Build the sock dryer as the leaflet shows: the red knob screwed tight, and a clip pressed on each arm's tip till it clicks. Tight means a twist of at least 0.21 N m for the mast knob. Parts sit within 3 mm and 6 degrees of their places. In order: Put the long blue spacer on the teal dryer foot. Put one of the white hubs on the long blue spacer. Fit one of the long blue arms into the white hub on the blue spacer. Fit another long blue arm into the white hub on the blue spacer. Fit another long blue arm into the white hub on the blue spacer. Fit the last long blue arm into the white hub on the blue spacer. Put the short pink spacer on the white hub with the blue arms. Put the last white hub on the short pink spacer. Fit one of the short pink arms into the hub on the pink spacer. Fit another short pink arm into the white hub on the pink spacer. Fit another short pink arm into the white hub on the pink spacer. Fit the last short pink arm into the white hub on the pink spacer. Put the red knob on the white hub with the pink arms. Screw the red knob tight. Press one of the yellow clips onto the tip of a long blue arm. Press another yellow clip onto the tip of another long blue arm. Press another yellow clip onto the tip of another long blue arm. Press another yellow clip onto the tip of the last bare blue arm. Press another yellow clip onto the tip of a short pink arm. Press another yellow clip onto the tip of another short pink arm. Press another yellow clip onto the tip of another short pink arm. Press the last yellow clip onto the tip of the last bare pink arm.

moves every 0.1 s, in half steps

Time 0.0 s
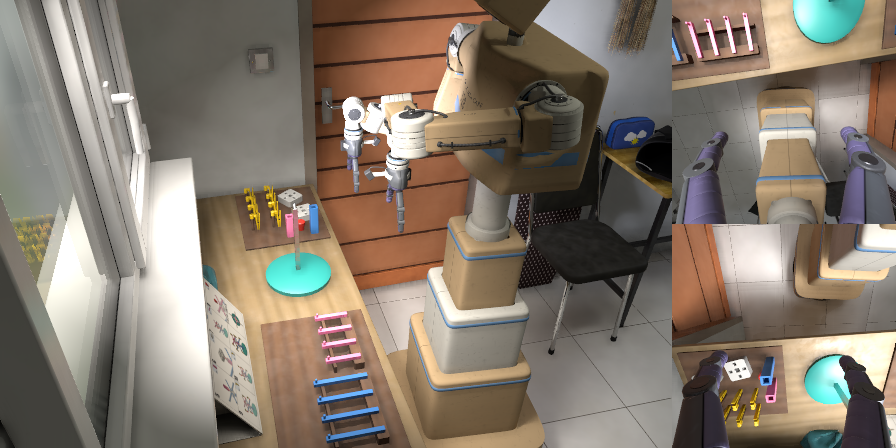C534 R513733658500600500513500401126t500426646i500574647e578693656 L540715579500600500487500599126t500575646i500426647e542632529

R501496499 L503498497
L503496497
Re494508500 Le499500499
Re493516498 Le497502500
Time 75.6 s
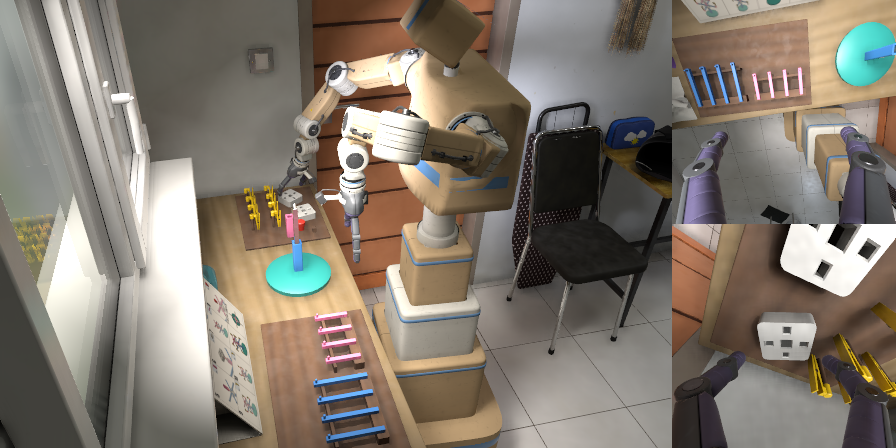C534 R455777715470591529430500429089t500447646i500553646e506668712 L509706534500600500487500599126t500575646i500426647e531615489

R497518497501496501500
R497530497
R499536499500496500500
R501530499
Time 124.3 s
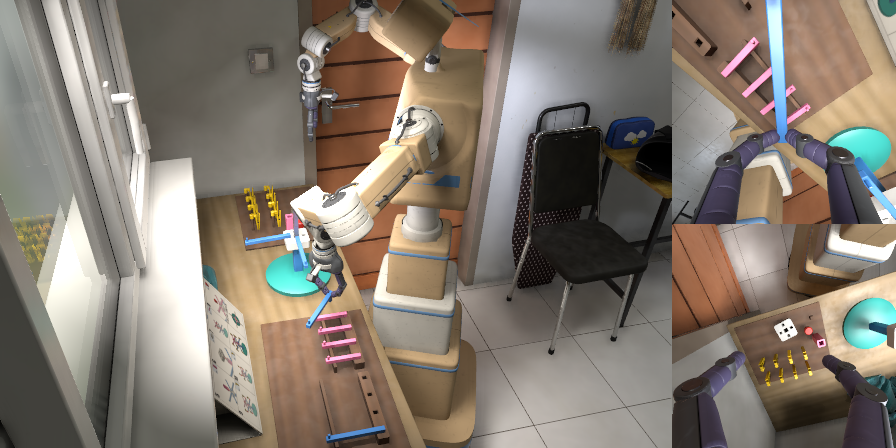C534 R479706691500600500491500400090t500447646i500553647e521617721 L493749539506599512407501537005t500509645i500488646e505655484

L462458613500424500500
L465458613499420499500
L472460617499414499500
L479466613499412499500e415478622
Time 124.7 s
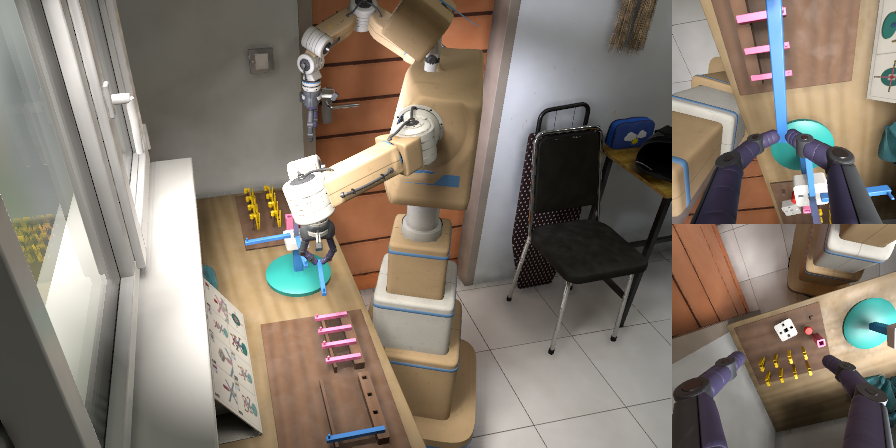C534 R479706691500600500491500400090t500447646i500553647e521617721 L486741563499599512402501479005t500509645i500488646e487655502

L484472610499406499500e422458632
L487480599499406499500e442456632
L489488595500406497500e460468625
L488496588500406497500e474478617
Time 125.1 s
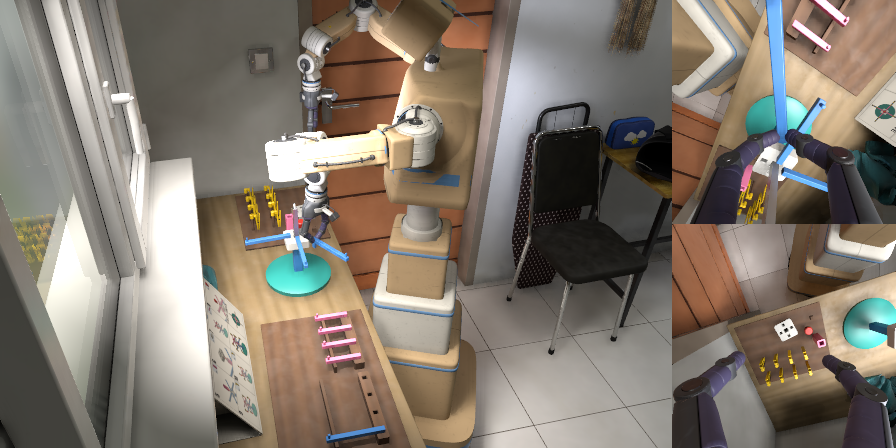C534 R479706692500600500491500400090t500447646i500553647e521617721 L483738584493599508436502423005t500509645i500488646e474648530

L482502582501408499500e487488607
L478508577501408499500e496500596
L474508573501412499500
L475508563501424499500e506508572
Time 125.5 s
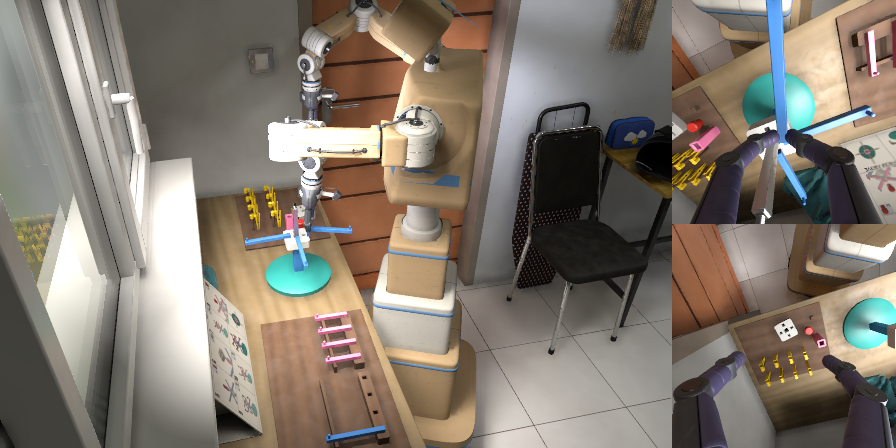C534 R479706692500600499491499400090t500447646i500553647e521617721 L478740600491600502495502400005t500509645i500488646e473647551

L478506549503440500500e508498560
L483506534503456500500
L490502518501474501500
hold
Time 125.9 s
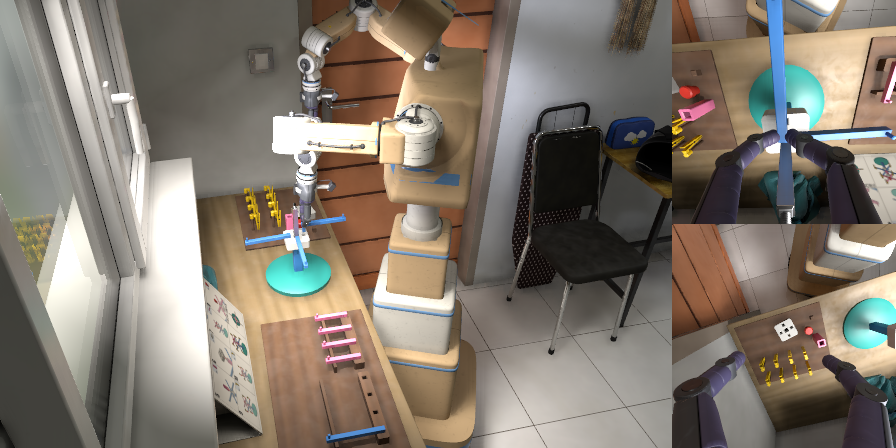C534 R479706692500600499491499400090t500447646i500553647e521617721 L474742607491600500523502403005t500509645i500488646e474647560

hold
hold
hold
Lt500472483i500544467
L501498496
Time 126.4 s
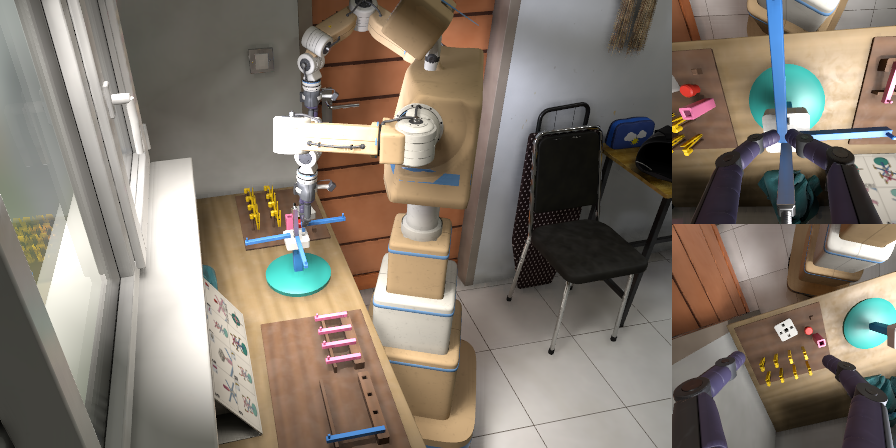C534 R479706692500600499491499400090t500447646i500553647e521617721 L474742607490600501523503403005t500509645i500488646e474647560

hold
hold
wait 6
L503500497
L504504496501498499500
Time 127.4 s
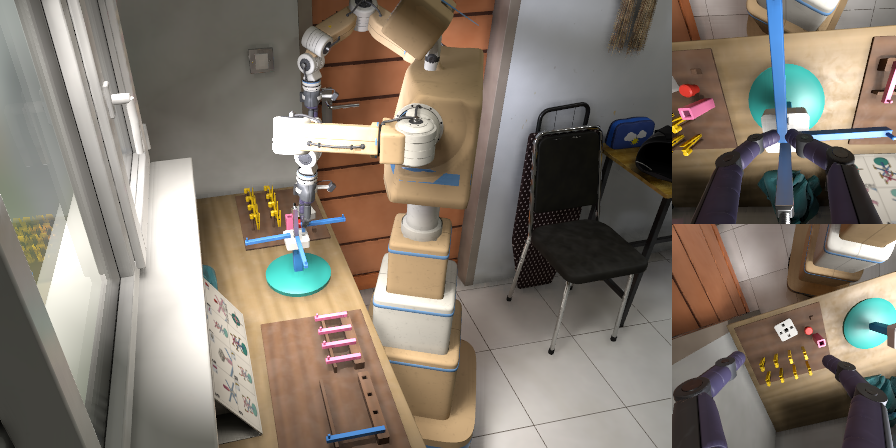C534 R479706692500600499491499400090t500447646i500553647e521617721 L474742606491600501523503403005t500509645i500488646e474647560

L506508494
L503508494503498500500
L503508497
L503508497
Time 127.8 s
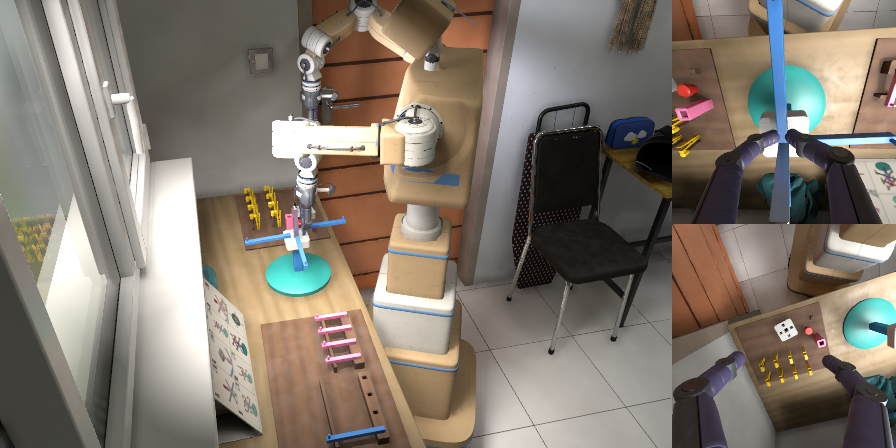C534 R479706692500600499491499400090t500447646i500553647e521617721 L475745606491600502524504403005t500509645i500488646e474649559

L503510497
L503510497
L501510499
L501508499
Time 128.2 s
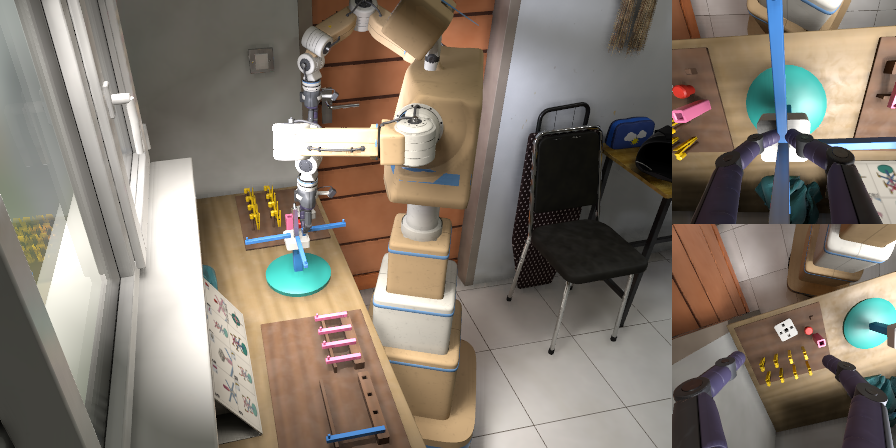C534 R479706692500600499491499400090t500447646i500553647e521617721 L475747606491600502524504403005t500509645i500488646e474651559

L501508499500498500500
L503508497
L503510497
L501508499
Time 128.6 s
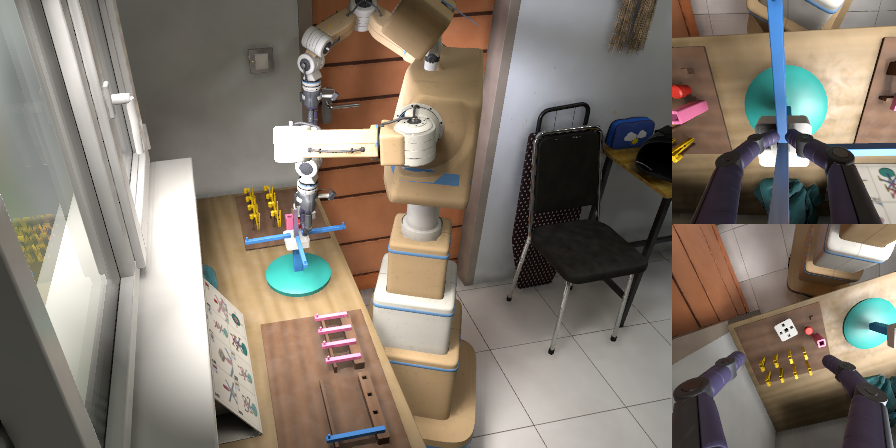C534 R479706692500600499491499400090t500447646i500553647e521617721 L475750606491600501525504403005t500509645i500488646e475653559

L501504499
hold
hold
R499498482 Lt500480489i500534479
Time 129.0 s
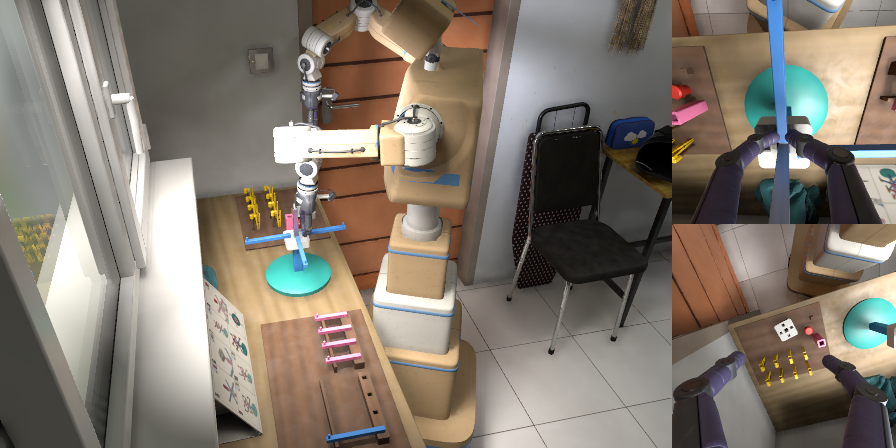C534 R479706692500600499491499400090t500447646i500553647e521617721 L475750606491600502525504403005t500509645i500488646e475653559

R496496465 L503496497t500494498i500511496
R492496446 Lt500501500i500499500
R488494436 Lt500503500i500497500
R491496445 Lt500506500i500495500
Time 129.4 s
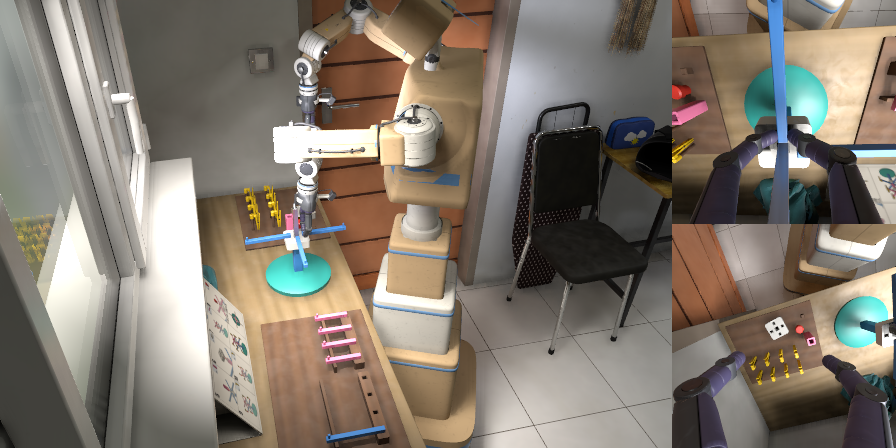C534 R477706681500600500491500400090t500447646i500553647e517617715 L475750606491600502525504403011t500512645i500485646e475653559

R495496458 L501494499t500511500i500492500
R500498477500500500500 L503482500t500509500i500492500
L506466500t500505500i500496500
L511452497500502500500
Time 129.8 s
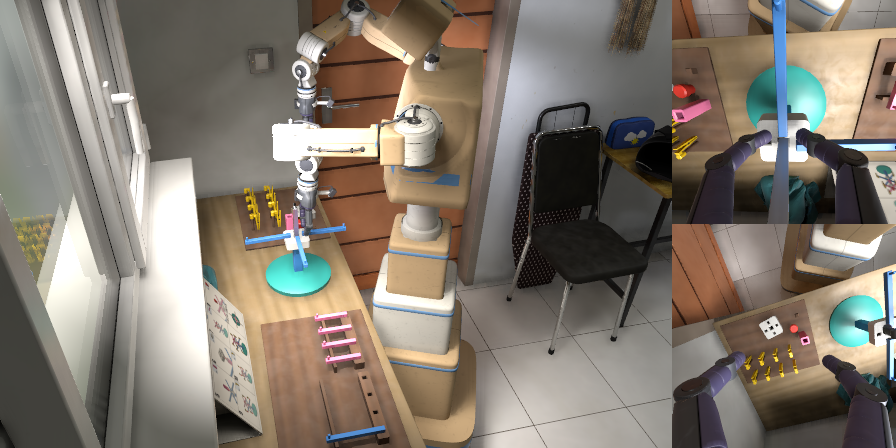C534 R476706677500600500491500400090t500447646i500553647e514617711 L475745606491600502525504403028t500522646i500478646e474651559

R503496500 L520446492500504497500
L541448482499510493500e496448490
Re499502496 L563456470497516489500e499446490
L571468464496518487500e500462489
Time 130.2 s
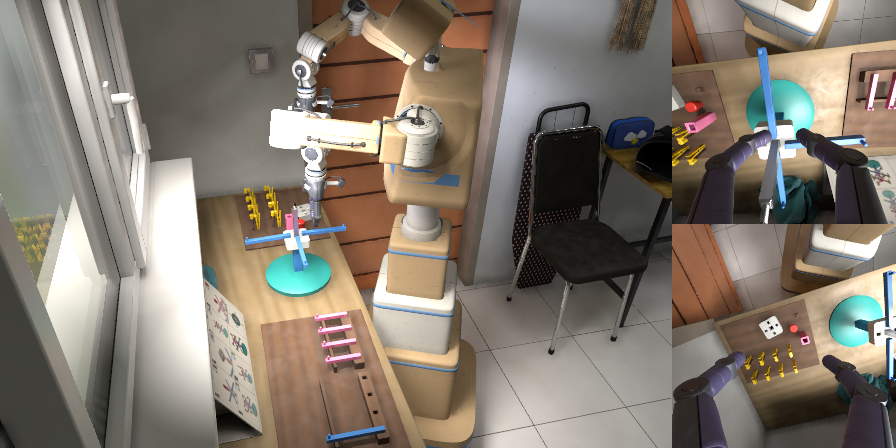C534 R476706677500600500491500400090t500447646i500553647e515617711 L484736602496600502517502401028t500522646i500478646e474642557

L570478466496514490500e497482486
L554486472496508493500
L534492481499504496500
L519494490
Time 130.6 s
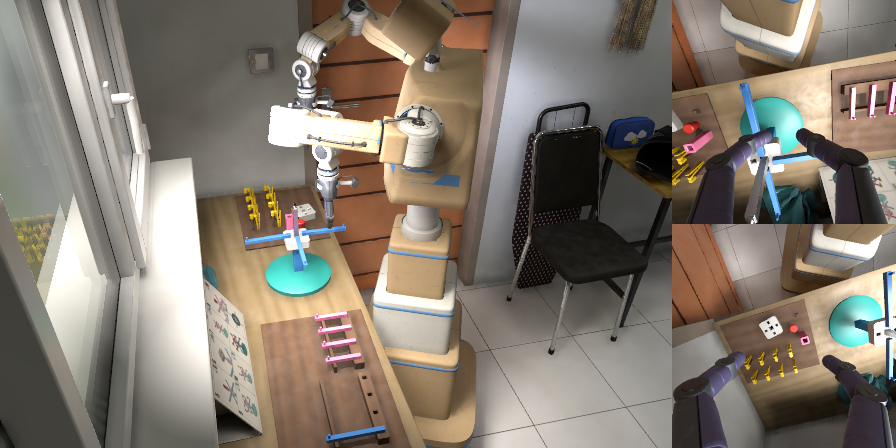C534 R476706677500600500491500400090t500447646i500553647e515617711 L494733596500600500511500401028t500522646i500478646e474639555

hold
hold
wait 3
R503498497 L503500500
hold
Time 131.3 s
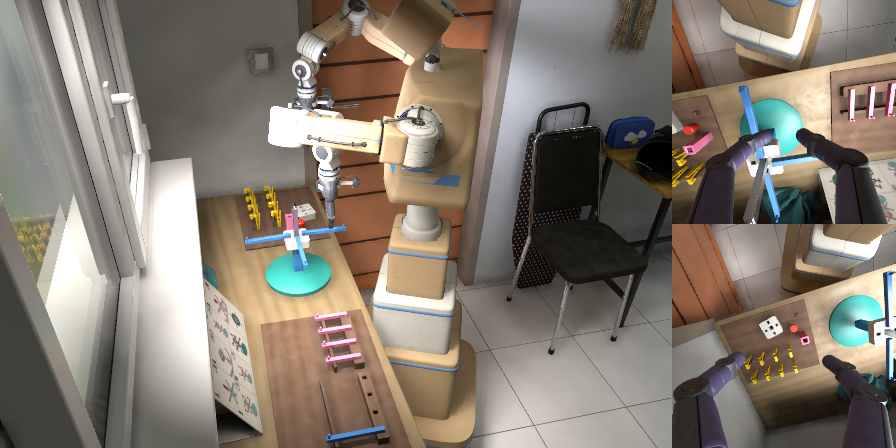C534 R476706677500600500491500400090t500447646i500553647e515617711 L494733596500600500511500401028t500522646i500478646e473639554

L503498500
R503496497
hold
B501499500
B505492499
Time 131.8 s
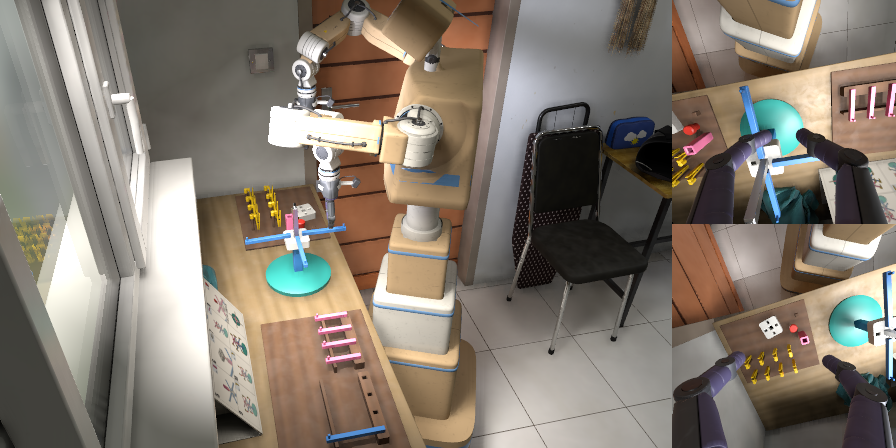C534 R476706677500600500491500400090t500447646i500553647e514617711 L494733597500600500511500401028t500522646i500478646e473639555

B512480499
R501500507500500500500 B518470499
R500502511 B519468499
B514477499
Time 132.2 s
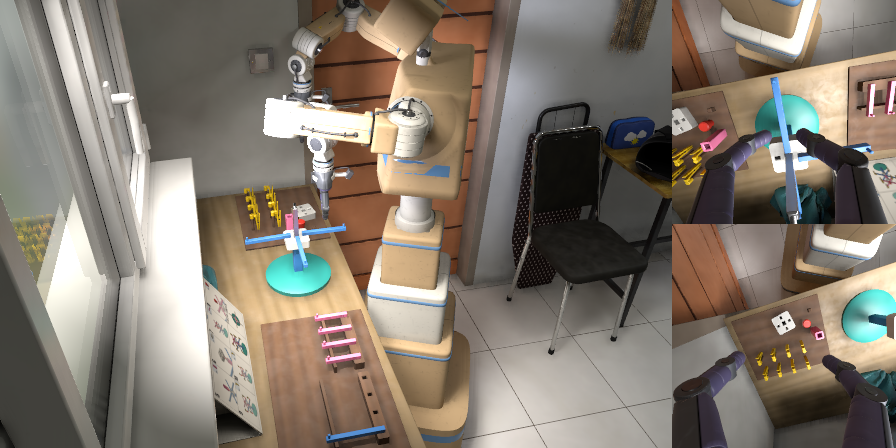C534 R471706691500600499490500400090t500447646i500553647e511617722 L489734611500600500511500401028t500522646i500478646e470639567

B507489499
hold
hold
hold
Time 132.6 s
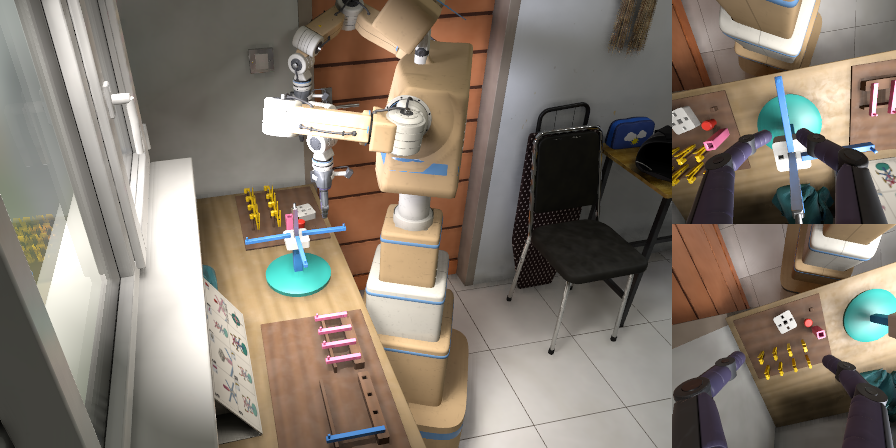C534 R472705690500600500491500400090t500447646i500553647e510617725 L490733610500600501511501401028t500522646i500478646e468639569

hold
hold
hold
hold
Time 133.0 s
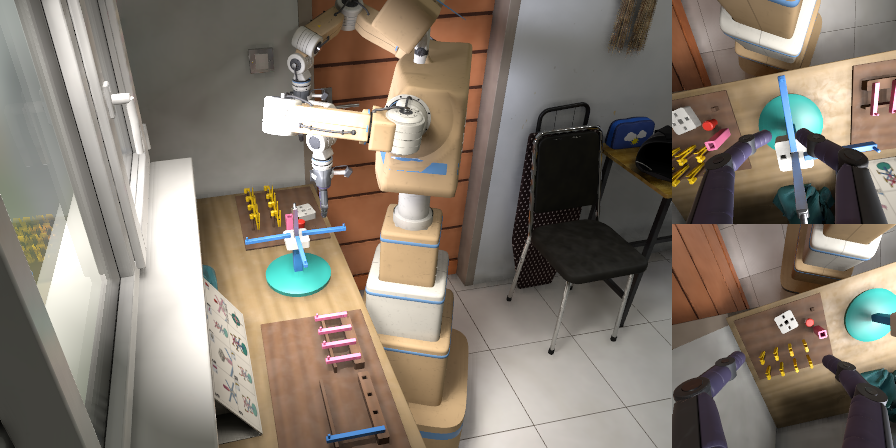C534 R471706692500600500490500400090t500447646i500553647e510617725 L489733612500600500511500401028t500522646i500478646e468639570

hold
hold
L503506486500506500500
L506518469500516500500
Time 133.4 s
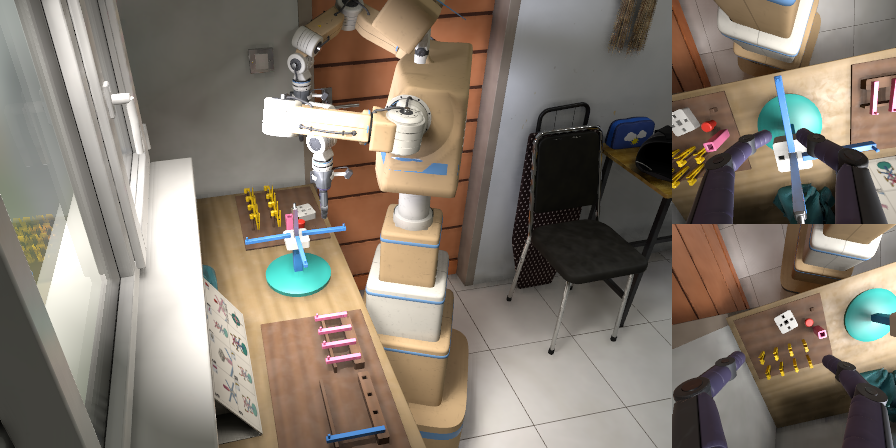C534 R471706692500600500490500400090t500447646i500553647e510617725 L489735610500600500508500400028t500522646i500478646e468640569

L508532445500528503500
L508542425500538503500
L511550408500546503500
L514554397500552503500
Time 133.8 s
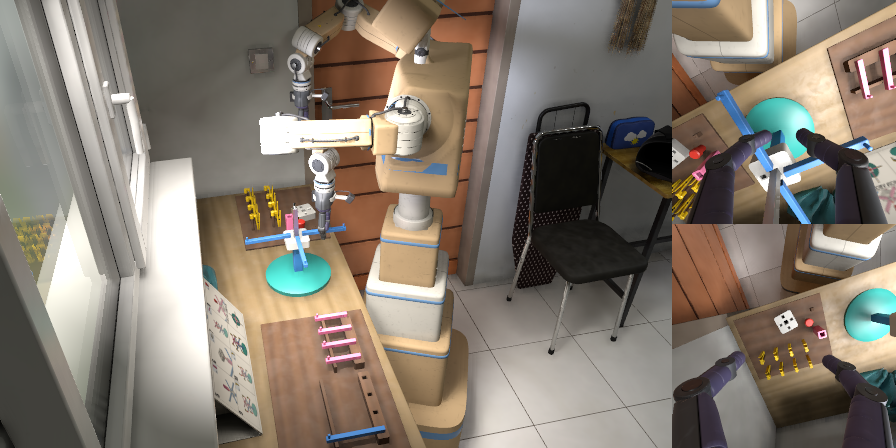C534 R471706692500600500490500400090t500447646i500553647e510617725 L491744594499600501479500402028t500522646i500478646e467646557

L514550391500556503500
L516548390501558504500
L518544387501562504500e554544352
L520540383501564504500e586544333
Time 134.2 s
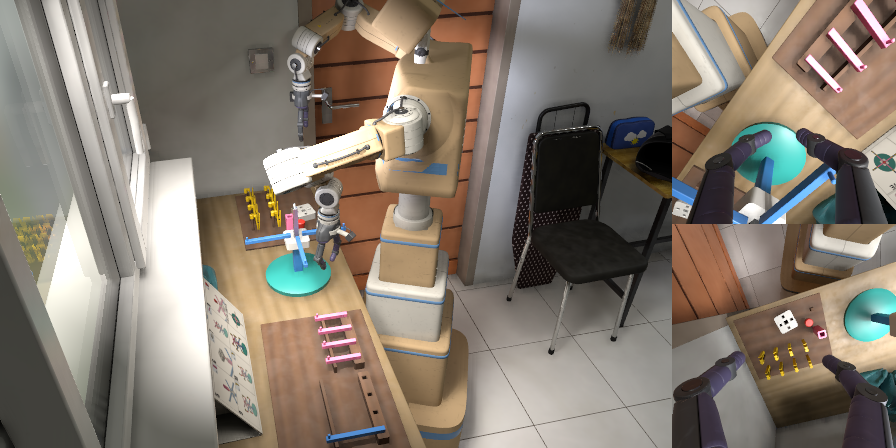C534 R471706691500600500490500400090t500447646i500553647e510617725 L493755570497600503440500420028t500522646i500478646e474656531

L519534381503564503500e611522339
L520530377503566503500e628500356
L521524381503568503500e636488379
L523518380503570503500
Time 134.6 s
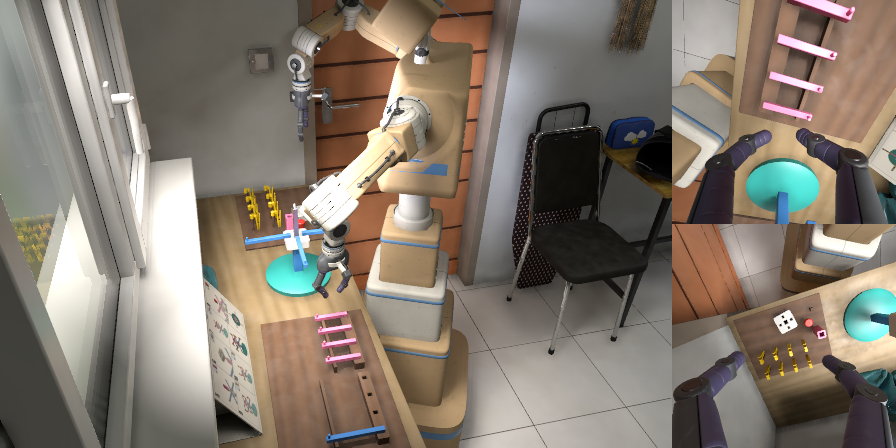C534 R471706691500600500491500400090t500447646i500553647e510617725 L497761545498600506411501455028t500522646i500478646e498658500

L526510377503572503500
L527504382504572504500
L531502383504572501500
L534500383504570501500
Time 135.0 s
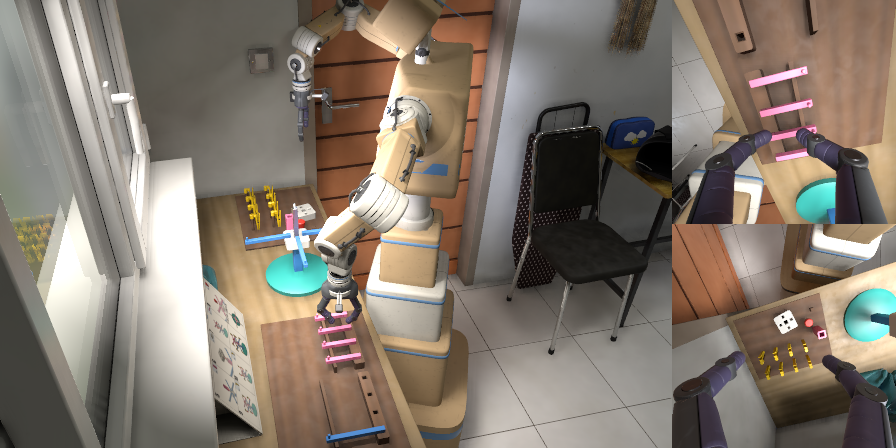C534 R471706691500600500490500400090t500447646i500553647e510617725 L502763520501600509400501505028t500522646i500478646e522650488

L535498384503570500500
L537498383503570500500
L538498385503570500500
L541502385503570500500e517496497
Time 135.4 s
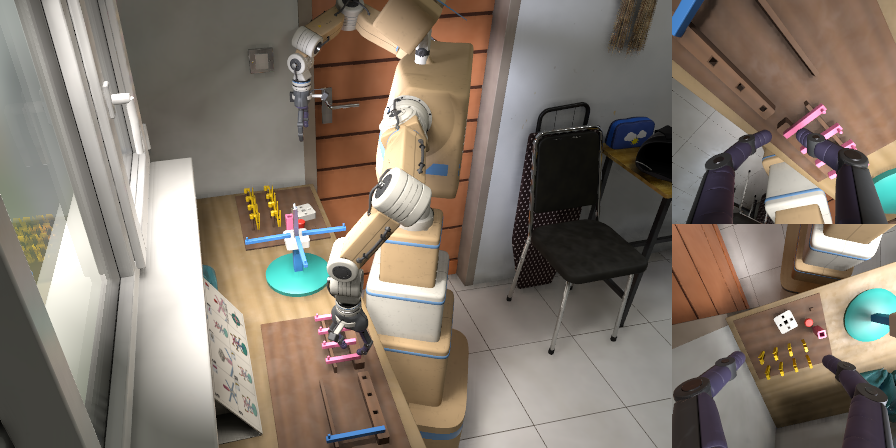C534 R471706691500600500490500400090t500447646i500553647e510617725 L510763495506599510414500552028t500522646i500478646e532645486

L543506386501568499500
L544510387501568499500
L544514390500566497500
L544518390500564497500
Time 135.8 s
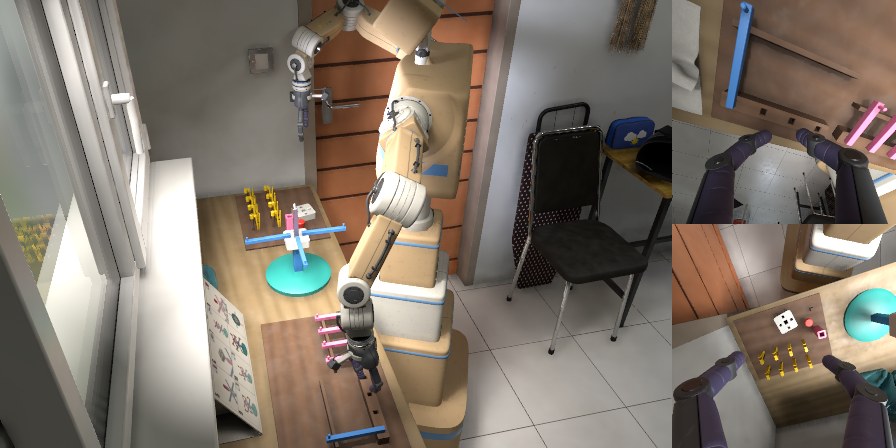C534 R471706691500600500490500400090t500447646i500553647e510618725 L518766472512599508448500585028t500522646i500478646e531646486

L539522403500558497500
L532520418499548499500
L525516442497534500500
L519510462497522500500
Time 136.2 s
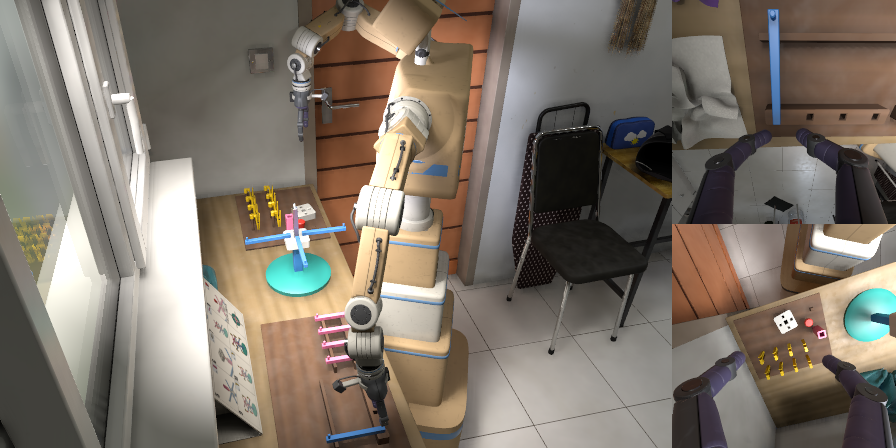C534 R471706691500600500490500400090t500447646i500553647e510618725 L524771456515599504476500597028t500522646i500478646e523654488

L510504482500512500500
hold
hold
hold
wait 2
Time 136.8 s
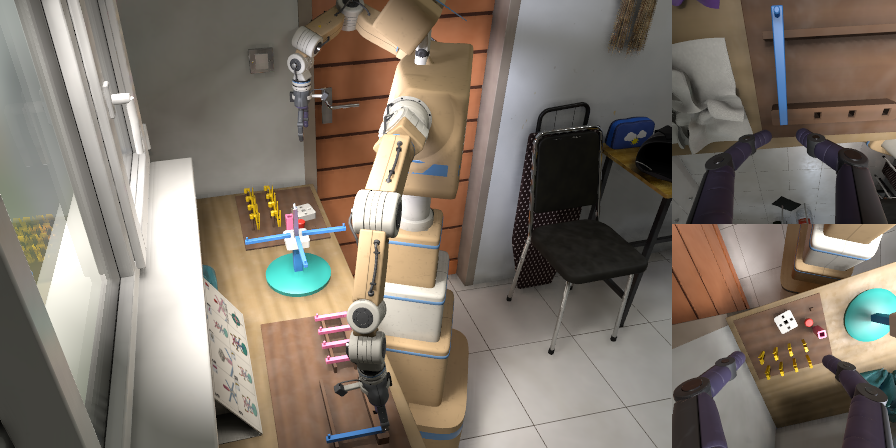C534 R471706691500600500490500400090t500447646i500553647e510618725 L525771454515599504480499598028t500522646i500478646e522656489

L503494503
hold
hold
hold
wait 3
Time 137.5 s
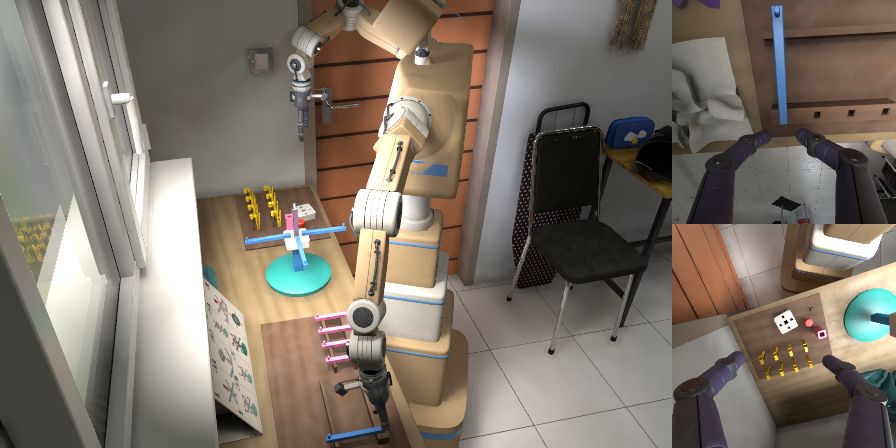C534 R471706691500600500490500400090t500447646i500553647e510618725 L525771454515599504480499598028t500522646i500478646e522656489

hold
hold
L501508501499500501500
L503520503
L503532503
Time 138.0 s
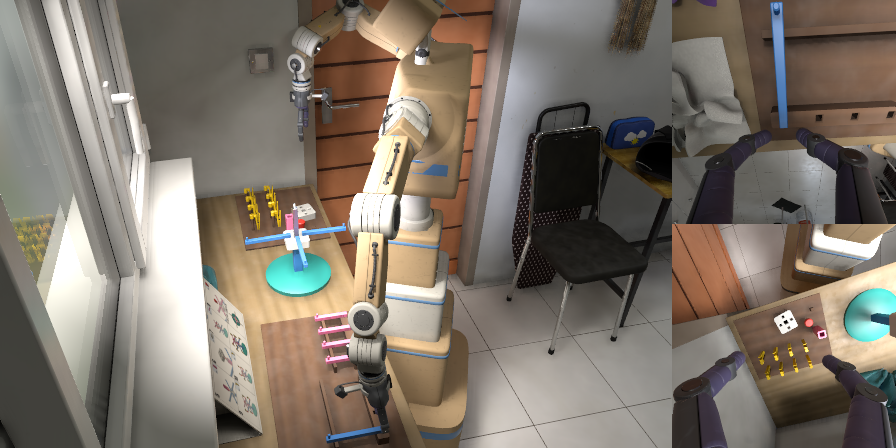C534 R471706691500600500490500400090t500447646i500553647e510618725 L525774454515599503480500598028t500522646i500478646e521658489

L503536503
L503532503
L503524503
L504512501497500500500
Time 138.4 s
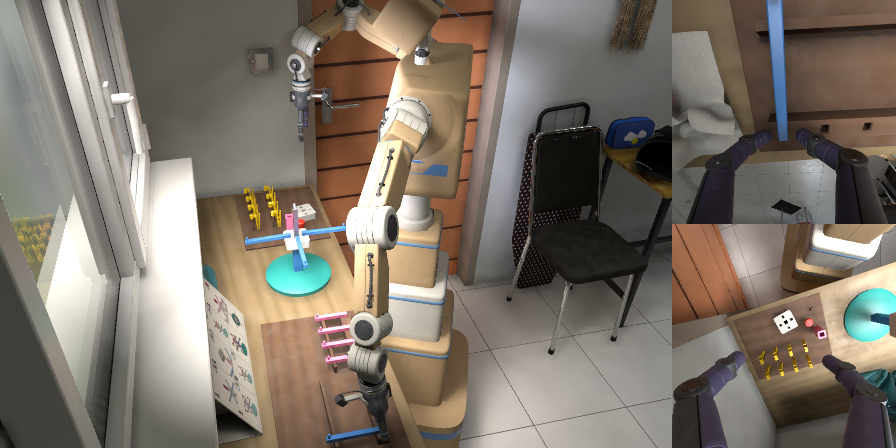C534 R471706691500600500490500400090t500447646i500553647e510618725 L525781455515599503480500598028t500522646i500478646e520667492

hold
hold
hold
Lt500496500i500504500
hold
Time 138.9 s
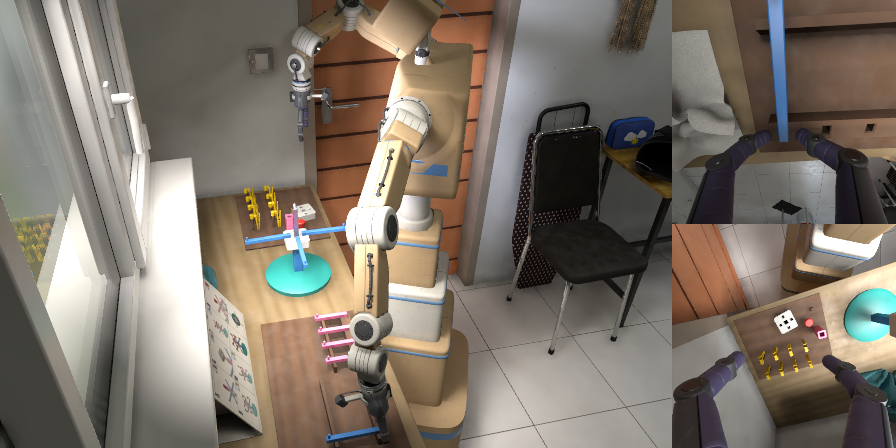C534 R471706691500600500490500400090t500447646i500553647e510618725 L525781454515599503479501598026t500521646i500479646e519668492

Lt500496500i500504500
Lt500496500i500505500
Lt500496500
Lt500496500i500505500
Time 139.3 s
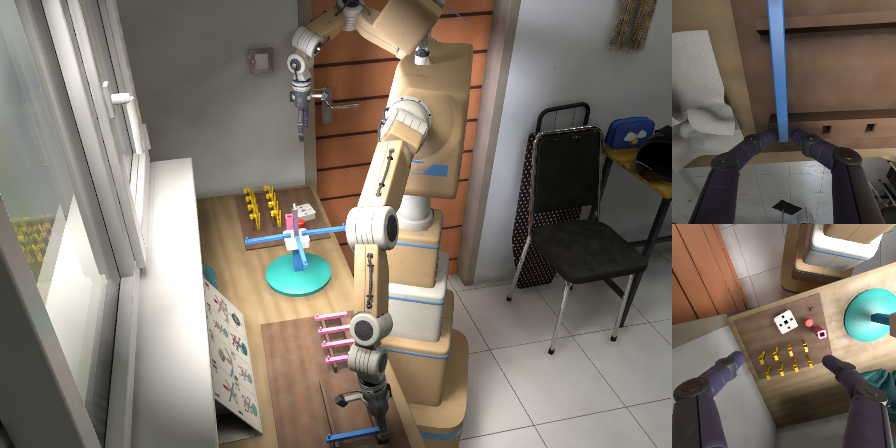C534 R471706691500600500490500400090t500447646i500553647e510618725 L525781454515599502479501598015t500516646i500484646e519668492

Lt500496500i500505500
Lt500496500i500505500
Lt500501500i500501500
Lt500489495i500518492
Lt500477487i500534479
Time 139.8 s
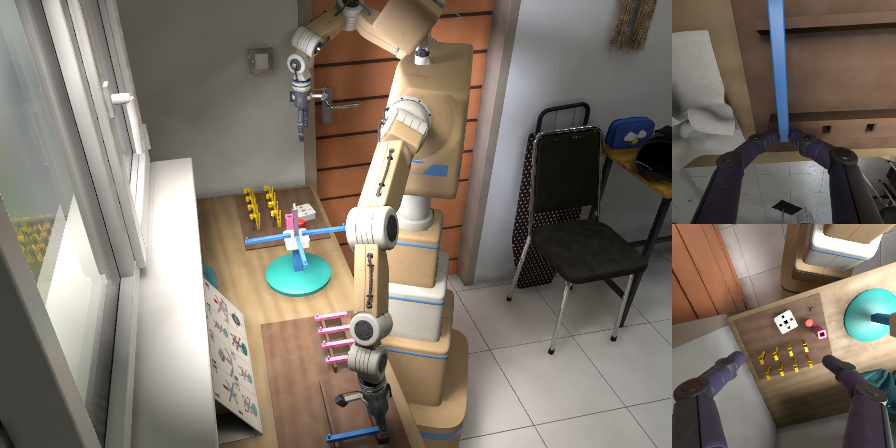C534 R471706691500600500490500400090t500447646i500553647e510618725 L525781454515599502479501598007t500512645i500489646e519667492

Lt500469480i500542468
Lt500470481i500541469
Li500542470
Lt500471482
Li500542469
L500494503
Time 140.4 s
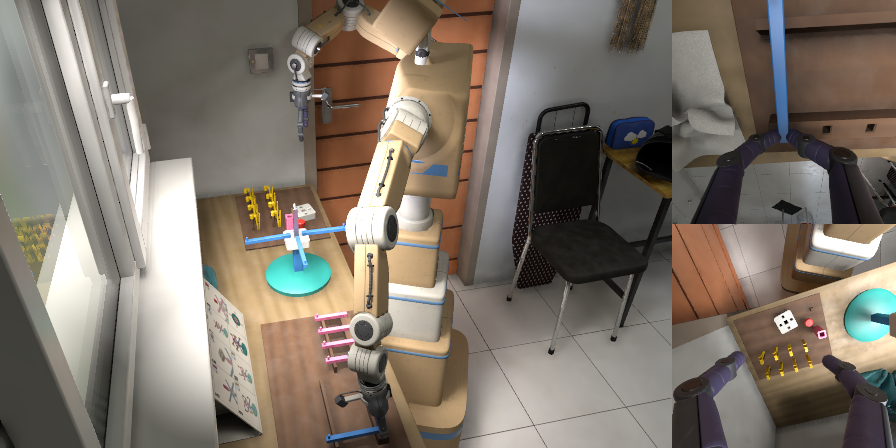C534 R471706691500600500490500400090t500447646i500553647e510618725 L525781454515599502480501598005t500511644i500489646e519668492

L501484501e506484494
L501472501
L503464503
L501464504
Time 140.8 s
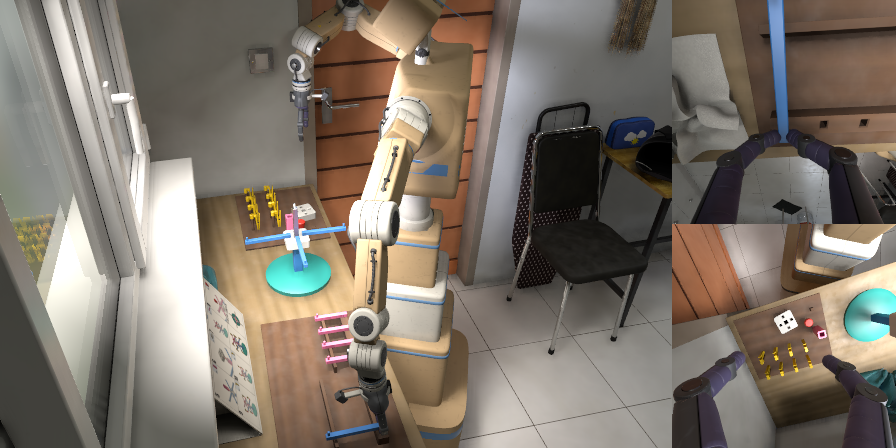C534 R471706691500600500490500400090t500447646i500553647e510618725 L525777454515599502480501598005t500511644i500489646e520662490

L503464503
L501464501
L496464510
L487464521
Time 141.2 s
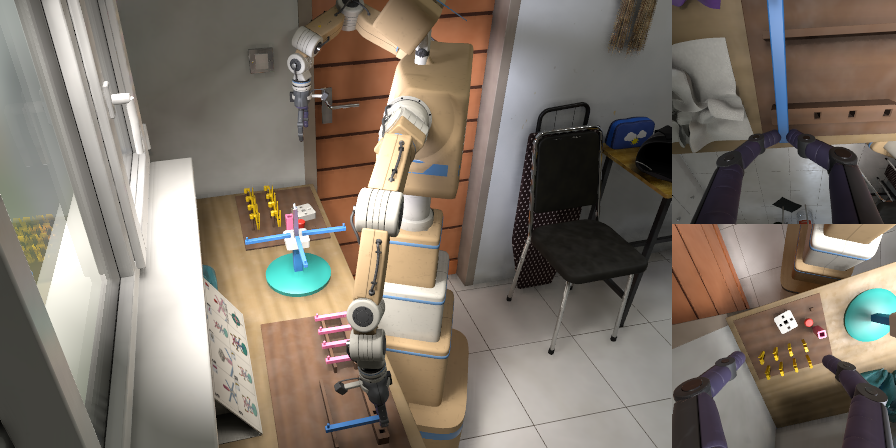C534 R471706691500600500490500400090t500447646i500553647e510618725 L524770455515599502480501598005t500511644i500489646e523654488

L470464543
L454464564
L440464581
L432466594501502499500
